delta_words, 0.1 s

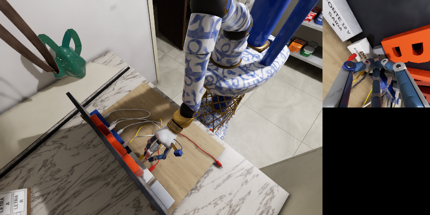R -87 617 147, -66 50 -56, -74 -52 42, 5, tips 0 -13 145, 4 2 141, -12 7 145. Base. Camera 772, -5 85 52, 100 6 0

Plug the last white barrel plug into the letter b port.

R left 2 down 1 near 3 cw 1 close 5t499506497i501501501m506493496 B500500500
